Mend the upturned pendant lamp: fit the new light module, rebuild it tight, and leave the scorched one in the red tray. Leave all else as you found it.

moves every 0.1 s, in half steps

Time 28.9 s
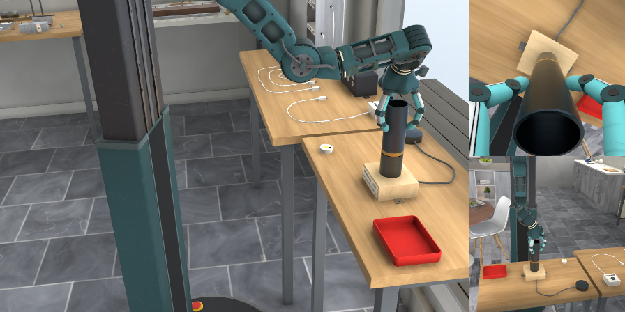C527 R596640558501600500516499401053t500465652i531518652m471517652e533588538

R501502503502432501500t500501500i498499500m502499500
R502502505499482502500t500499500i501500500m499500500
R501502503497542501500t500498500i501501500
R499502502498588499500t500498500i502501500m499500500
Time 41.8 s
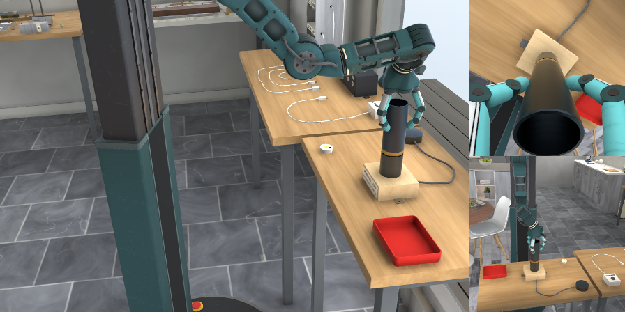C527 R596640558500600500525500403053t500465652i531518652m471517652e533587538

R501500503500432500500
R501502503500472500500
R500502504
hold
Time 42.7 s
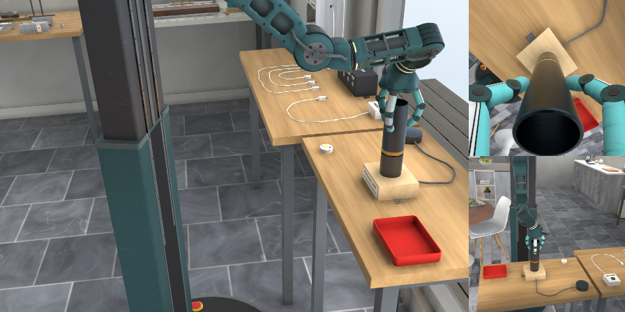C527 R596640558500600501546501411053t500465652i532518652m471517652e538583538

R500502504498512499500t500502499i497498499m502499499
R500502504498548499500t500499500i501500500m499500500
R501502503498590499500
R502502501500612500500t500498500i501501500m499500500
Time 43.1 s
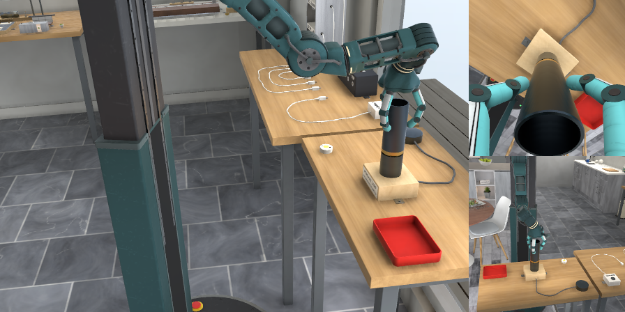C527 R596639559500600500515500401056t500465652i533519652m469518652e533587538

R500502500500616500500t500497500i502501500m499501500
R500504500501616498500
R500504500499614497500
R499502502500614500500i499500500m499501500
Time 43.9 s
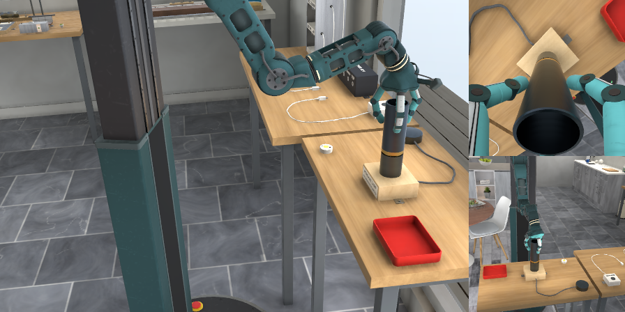C527 R596639559500600500408501462056t500464652i533519653m470517652e516598541

R498504499499428502500t500503499i494497498m504497499
R500504500499404502500t500507498i490494497m509495497
R500502500500394500500t500508498i490494497
R502502501500398500500
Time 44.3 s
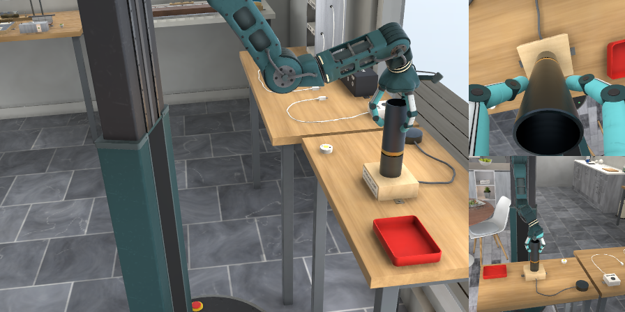C527 R596640559500600499447499415053t500465652i532518652m471516652e522595539

R502500501500410500500
R502496501502444501500
R502492501
R500492500500498500500
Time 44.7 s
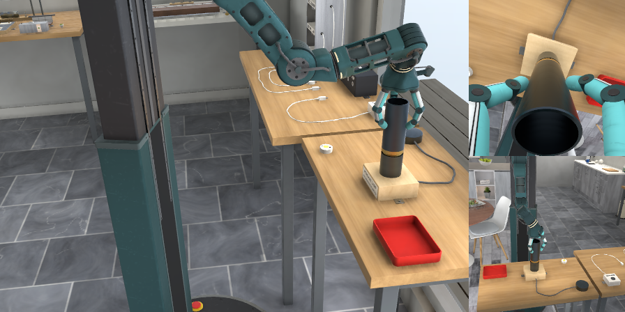C527 R596639559500600500487500401053t500465652i531518652m471517652e528591538

hold
hold
hold
R503500499
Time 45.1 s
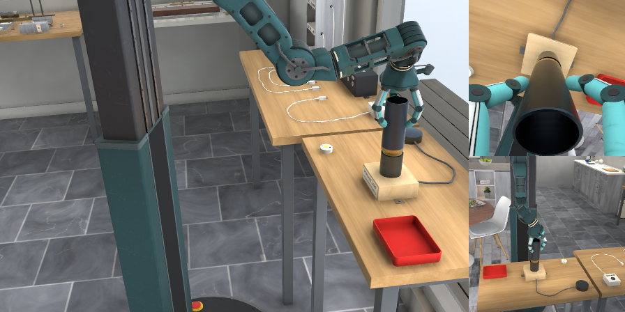C527 R596638559500600500487500401053t500465652i531518652m471517652e528591538

hold
R500488500500506500500t500511496i485491495m513492495
R500466500500520500500t500514495i482489493m516490493
R500446500500532500500i482489493
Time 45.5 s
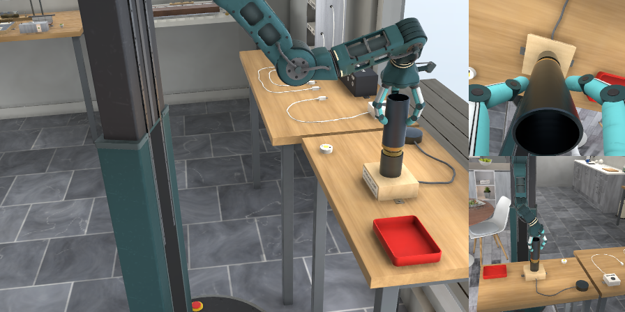C527 R596635559500600500481500402052t500465652i531518652m472516651e528591538

R500438500500536500500i482489493m516490494
R499434502500534500500i482489493m516490494
R500430504500528500500i482489493m516490494
R506438528
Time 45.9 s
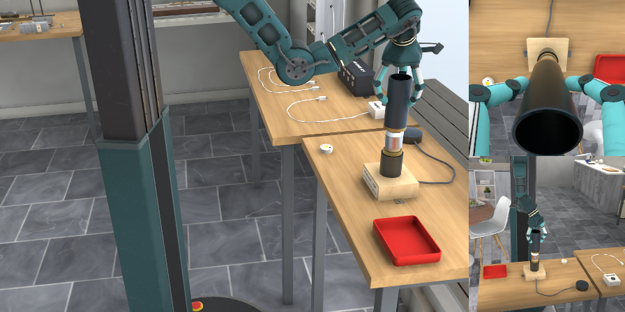C527 R596621559500600500458500409052t500465652i531518652m472516651e528591539

R517456562500496500500
R524478592500482500500
R529496608500478500500
R530510611500478500500
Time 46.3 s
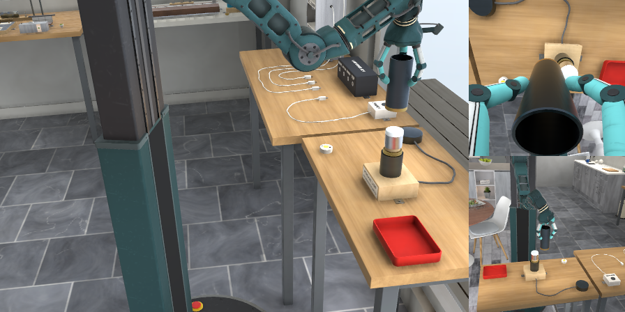C527 R601615576500600500465500406052t500465652i531518652m472516651e535584547

R529520608501480498500
R526540593501484498500
R517570564501490498500t500514496i483488493m515490494
R509594536501494498500i483488493m515490494
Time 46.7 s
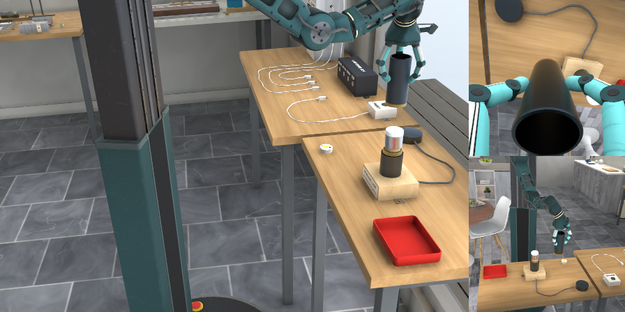C527 R606623595499600499476499403052t500465652i531518652m472516651e541576557

R505606513i483488493m515490494
R504598502i483488493m515490494
R501578498i483488493m515490494
R501546498i483488493m515489494
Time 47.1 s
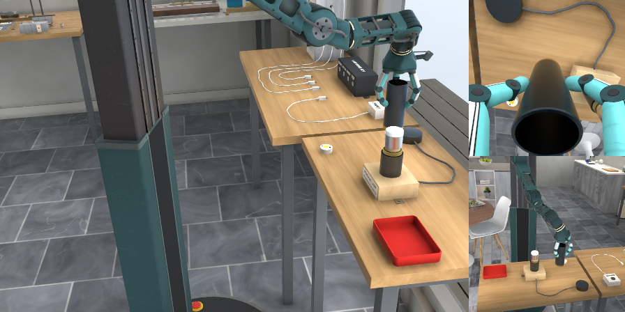C527 R607642597500600500477500403052t500465652i531518652m472516651e542574558

R501520498i483488493m515489494
Ri483488493m515489494
R501502498i483488493m515489494
Ri483488493m515489494
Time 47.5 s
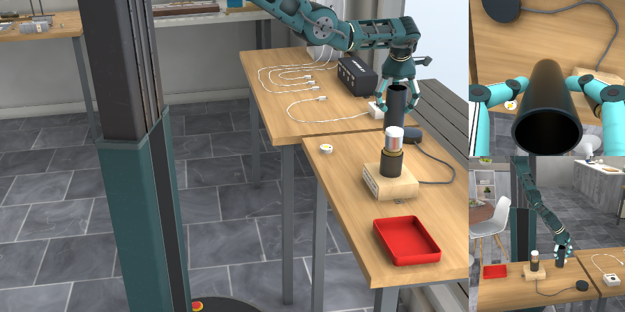C527 R607645597500600500477500403052t500465652i531518652m472516651e542574558

Ri483488493m515489494
Ri483488493m515489494
Ri483488493m515489494
R503502499i483488493m515489494
R503504499i483488493m515489494
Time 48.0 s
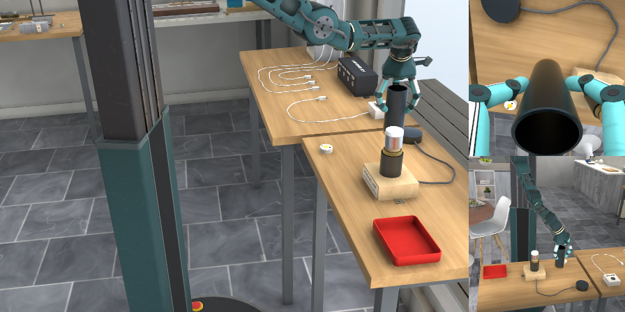C527 R607645597500600500477500403052t500465652i531518652m472516651e542574558

Ri483488493m515489494
R502502501i483488493m515489494
Ri483488493m515489494
Ri483487493m515489494
R500510500i483487493m515489494e500508500
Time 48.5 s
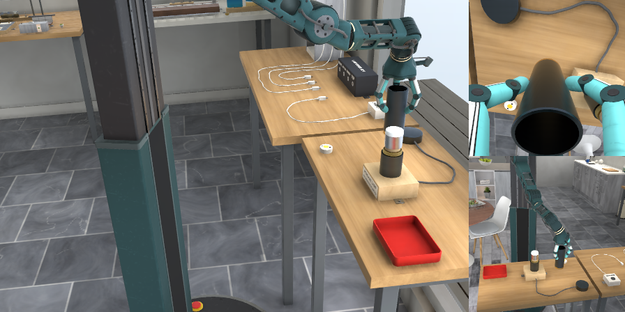C527 R607645597500600500477500403052t500465652i531518652m472516651e542573558

R500524500i483487493m515489494e500524500
R500542500i483487493m514489494e502534501
R502554501i483487493m514489494e505534503
R502550501i483487493m514489494e504536502
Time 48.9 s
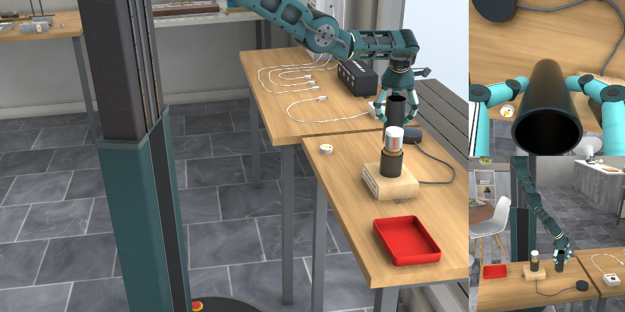C527 R607654597500600500477500403052t500465652i531518652m472516651e543579558

R502542501i483487493m514489494e500540500
R502538501i484487493m514488494e500540500
R502538501i484487493m514488494e500540500
R503540499i484487493m514488494e500542500
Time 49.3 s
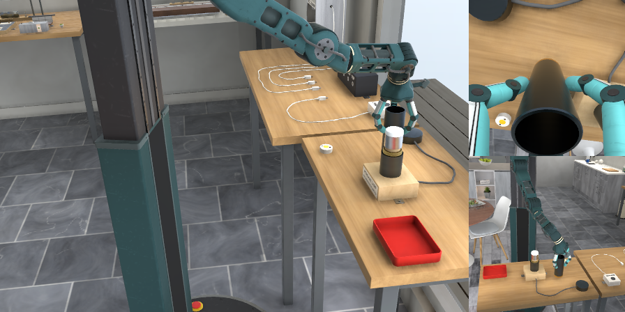C527 R607662597500600500477500403052t500465652i531518652m472516651e543587558

R503542499t500515495i484487493m514488494e500542500
R502536501i484487493m514488494e498546499
R502522501i484487493m514488494e496542498
Ri484487493m514488494
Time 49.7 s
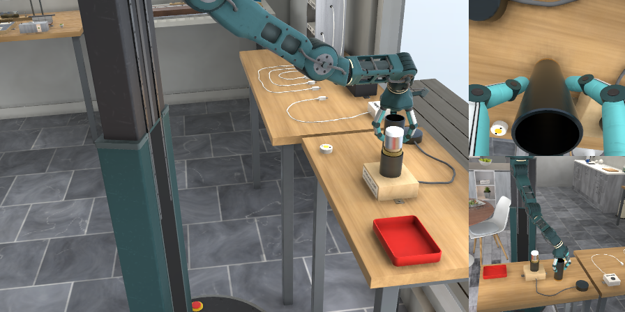C527 R608668597500600500477500403052t500465652i531518652m472516651e543596558

Ri484487493m514488494
Ri484487493m514488494
R500502500i484487493m514488494
Rt500514496i485487494m513489495
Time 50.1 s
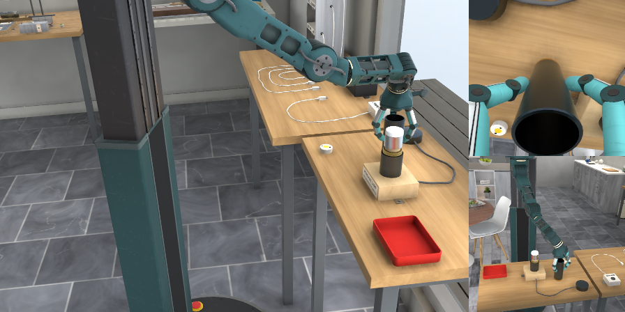C527 R607668597500600500477500403052t500465652i531518652m472516651e542597558

Rt500507498i492494498m506494498
Rt500499500i500500501m501500500
Ri501500500m499500500
R502504501t500499500i501501500m499501500
R502502501t500498500i501501499m498501500
R502496501t500497500i503501500m497501500
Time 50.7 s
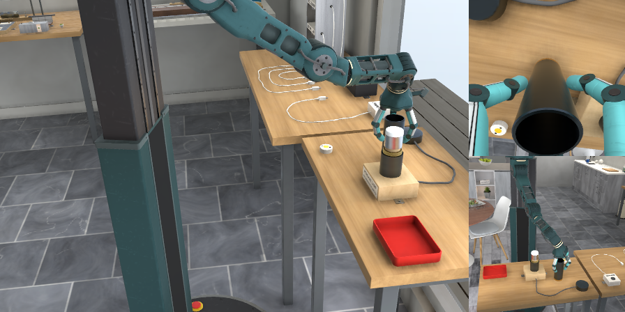C527 R607668597500600500477500403057t500463652i533519652m470518652e543597558

R500480500t500494500i505503500m494504500
R500458500i504502500
R500430500m495503500
R500408500
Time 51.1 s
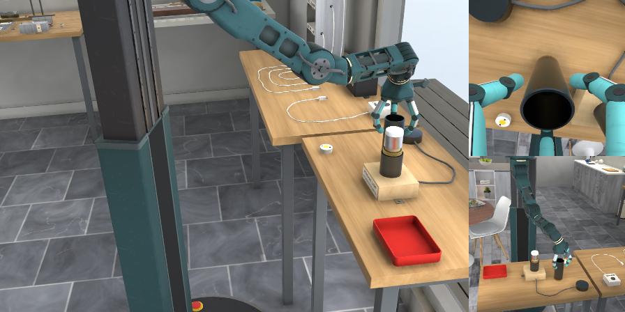C527 R607659597501600500477500403068t500457652i537521652m464521652e541599557

R498398495502498496500
R495396487505496489500
R487414463505496485500i499499500m501500500
R479442429506502483500t500505500i493496499m507496499
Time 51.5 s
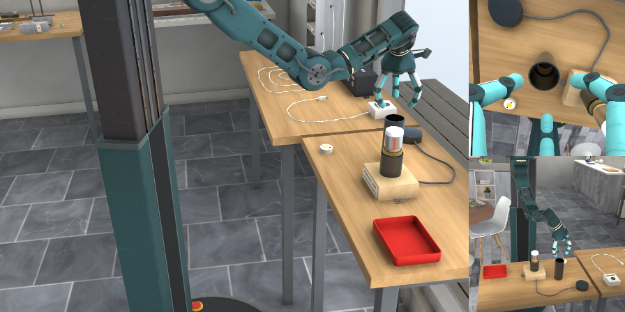C527 R606638593508600503479505402069t500457652i537521652m463522652e538603555

R472472406507506481500t500502500i498499500m502499500
R469494396507508481500t500504500i495497500m504497500
R467506395504510482500t500500501i502501501m499501501
R468512397503512484500
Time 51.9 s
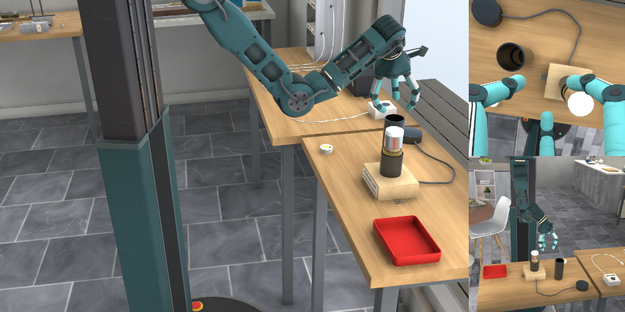C527 R600634573522597507475512404060t500461652i533519652m467519652e527615543

R475510414503510486500t500499500
R483508436501508489500
R490506462499506493500
R496504485
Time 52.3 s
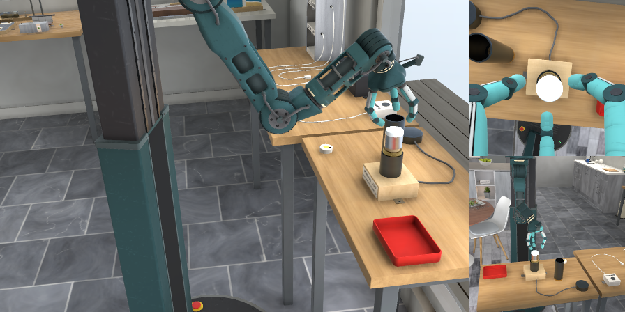C527 R596635559531595506470516406064t500460652i535520653m466520652e518621537

hold
hold
R500506500i499499500m501500500
R500522500
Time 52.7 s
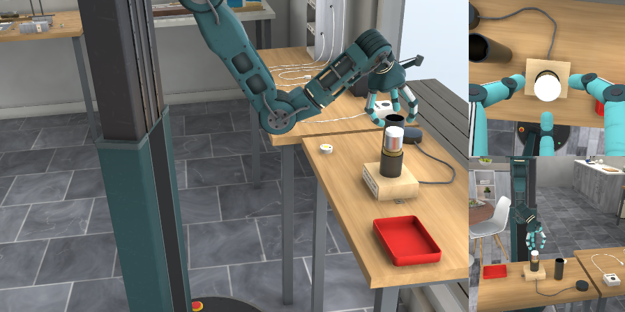C527 R596635559531595506470516406064t500460652i535520653m466520652e517621536

R503542499t500504500i494497499m505497499
R502556501t500502500i498499500m502499500
R500558500t500505500i496498500m504498500
R500554500t500502500i498499500m502499500
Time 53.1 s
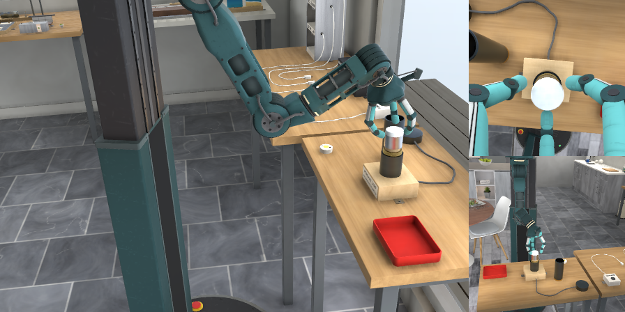C527 R596645559531595506470515406057t500463652i531518653m469518652e513623536

R500542500t500507499i491495498m509495498
R500526500t500500501i499500500m501500500
Rt500505499i494496498m506497498
Rt500499500i503502501m497502501
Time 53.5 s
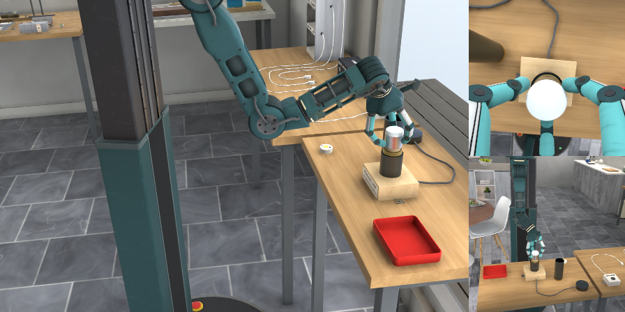C527 R596651558531595506470516406048t500466652i527516652m473516652e511624536

Rt500502500i499499501m500500501
Ri499499500
Rt500506498i491495497m508495497
Rt500512496i485491494m515491494
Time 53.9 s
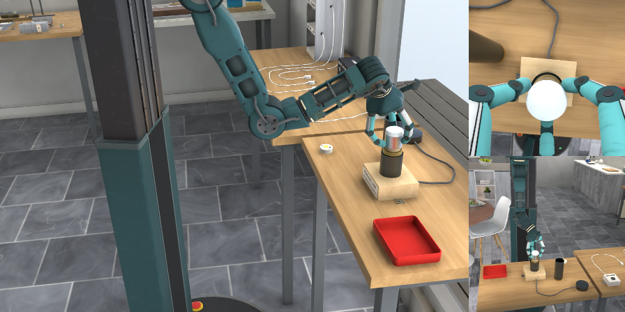C527 R596651559531595506470516406045t500469652i526515652m473516652e511624536

Rt500513495i484491493m516490493
Rt500512496m515491494
Ri486492494
hold
hold
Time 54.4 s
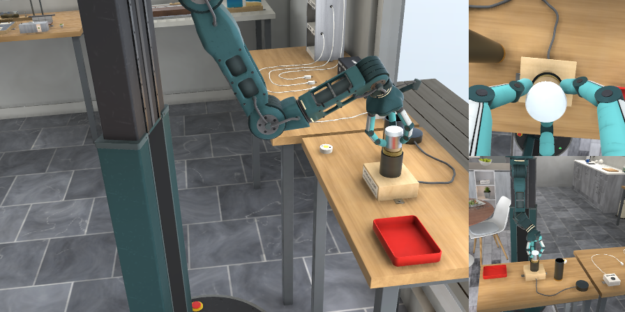C527 R596651558531595506470515406042t500470651i524514651m474515651e511624536

R500480500
R495458496
R484452479500504500500
R467464459499508502500
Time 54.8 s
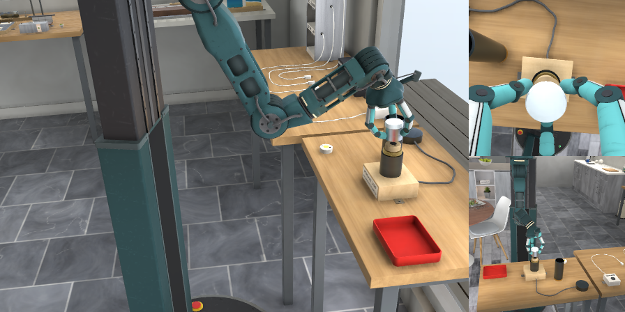C527 R595644557531595506469516406042t500470651i524514651m474515651e512623536

R449480437499514502500
R437492424499518502500
R433506418499520502500
R437518420499520502500
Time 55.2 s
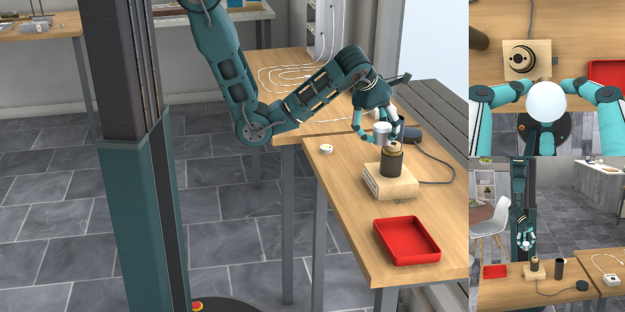C527 R582641542531595502458515410042t500470651i524514651m474515651e503627532

R447540432499518502500
R457564448499516502500
R474586467499510502500
R487600485499506502500
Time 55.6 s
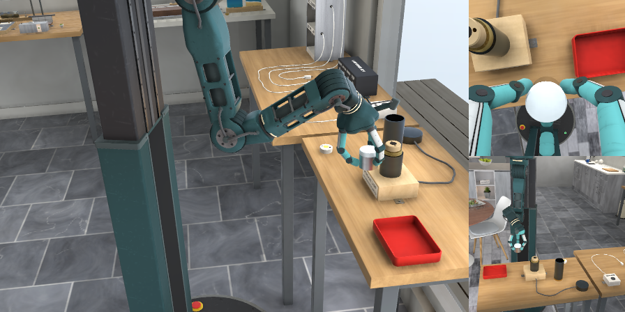C527 R573653531530595499449515415042t500470651i524514651m474515651e489629532

R495608496
R498606499
R500596500
R500582500500500500500
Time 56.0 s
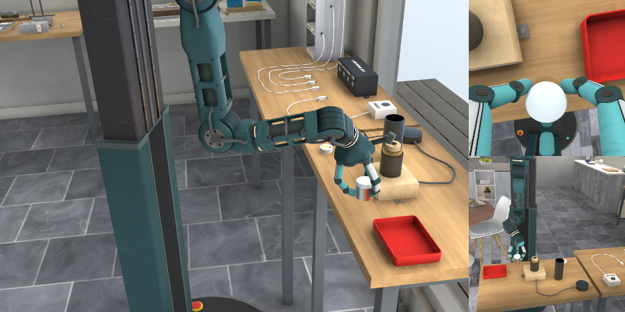C527 R572674530529596498448514416042t500470651i524514651m474515651e483630534

R500560500
R500540500
R500520500
R500508500
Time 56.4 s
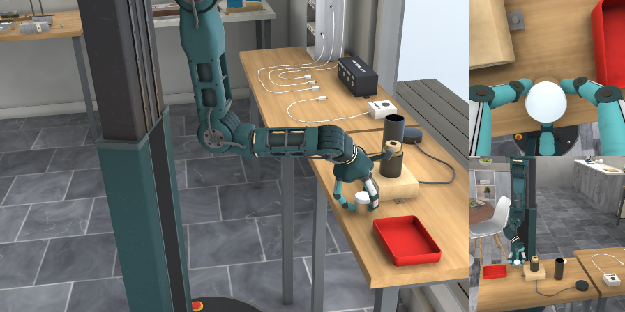C527 R572683530529596498448514416042t500470651i524514651m474515651e483630534

hold
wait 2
Rt500508498i489494496m511493496
Rt500503499i496498499m504498499
Rt500499500i501500500m499500500
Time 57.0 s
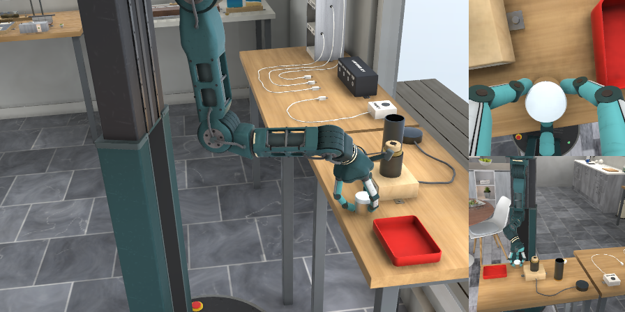C527 R572683530529596498448514416042t500470652i525514651m474515652e483630534

Rt500499500i501501500m499501500
R500498500t500498500i501501500m499501500
R500490500t500498500i502501500m498501500
R500470500t500494500i506503500m495503500
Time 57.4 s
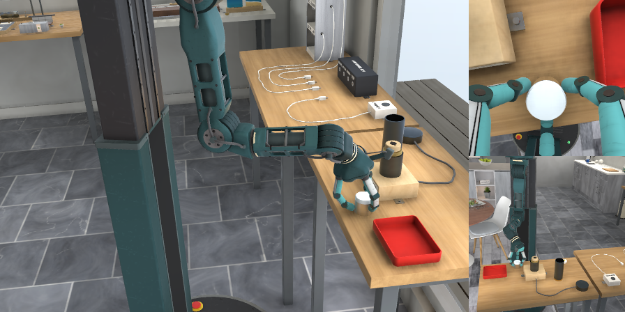C527 R572683530529596498448514416047t500468652i526515652m472516652e483630534

R500450500t500494500i507504500m494503500
R500424500
R502408501t500498501
R506398505500498504500
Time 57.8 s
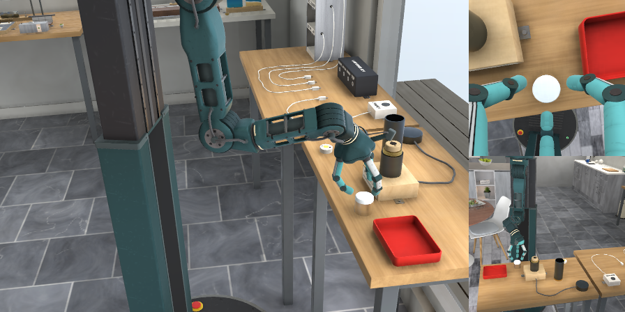C527 R572667530530596498448514416060t500461652i533519652m467519652e484630534

R514402516500494509500t500501501i498499501m502499501
R532416536500490513500t500502500i498499500m502499500
R549436555500484518500t500507498i492495498m508495498
R561464570500480522500t500502500i499499500m501499500
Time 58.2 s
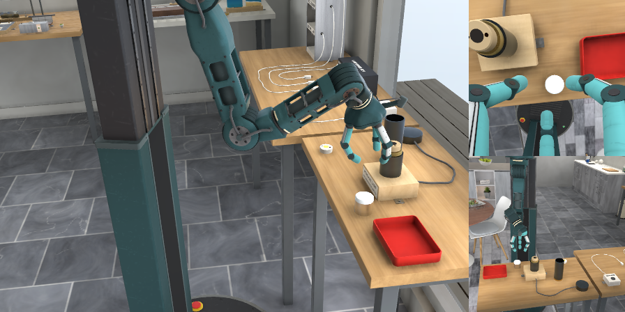C527 R578649537521598500453510412055t500464652i531518652m469518652e501627531

R568486580499480524500t500506499i494496499m507496499
R567500582498480521500t500498501i502501501m498501501
R563502576497482519500i502501501m498501501
R549504560497486514500
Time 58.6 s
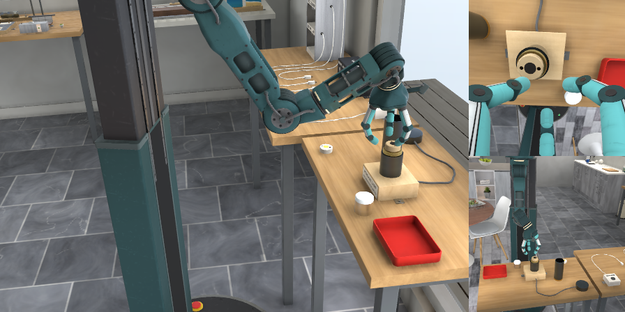C527 R592647553505600500465502406051t500465652i529517652m471517652e522618536

R535504542500492509500t500499500
R518504522500496504500
hold
hold
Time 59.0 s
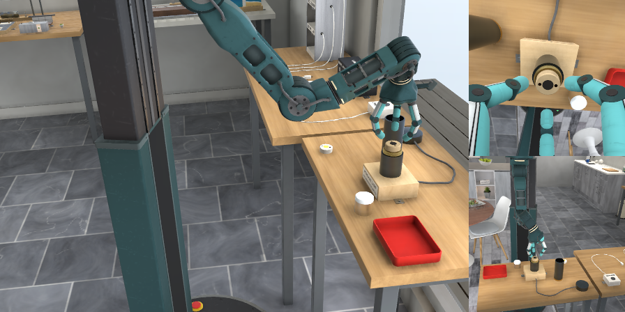C527 R596647559499600499468499405054t500464652i530518653m470517653e529613538

hold
hold
hold
hold
R499504497
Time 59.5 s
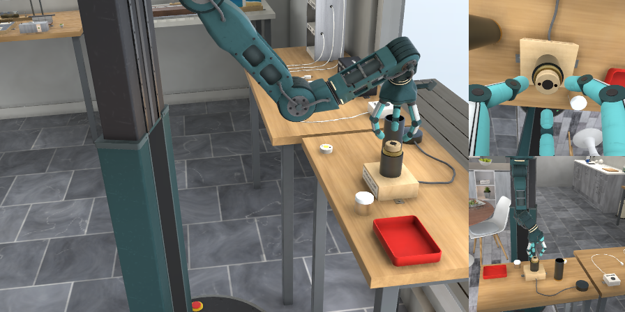C527 R596647559500600500468500405054t500464652i530518653m470517653e529614538

hold
hold
hold
R502518501t500502499i498499499m503498499
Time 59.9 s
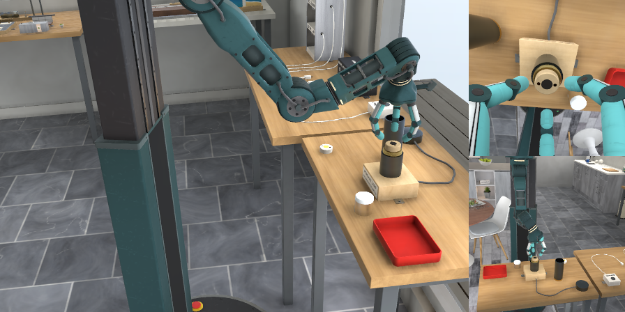C527 R596648559500600500468500405054t500464652i530518653m470517653e529614538

R502536501t500506499i492495498m508495498
R500544500t500504500i497498500m503498500
R502538501t500504500i495497499m505497499
R500522500t500500501i501501501m499501501
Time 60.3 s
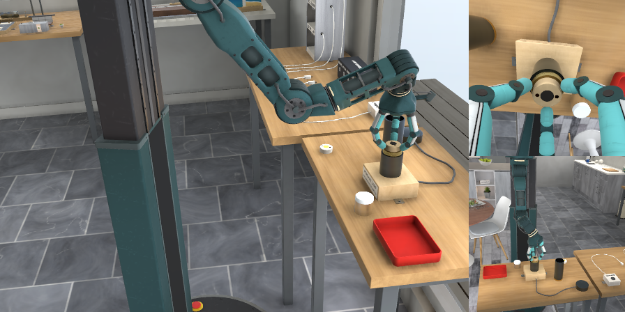C527 R596655559500600499468499405042t500470652i525514652m475514652e527615538

R500510500
hold
Rt500503500i498499500m502499500
Rt500505500i496498500m504498500
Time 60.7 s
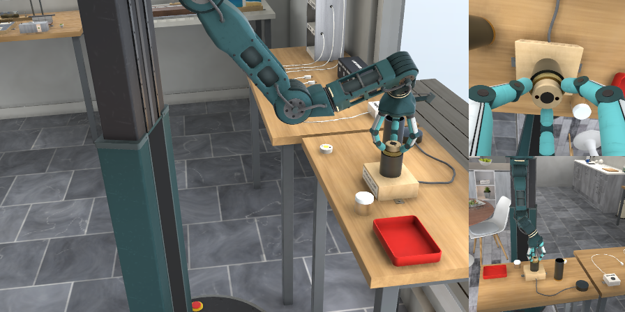C527 R596656559500600500468499405042t500470653i525515652m475514652e527615538

Rt500505500
Rt500502499i498499499m502499499
Rt500507497i491495496m509495496
Rt500513495i484491493m516491493
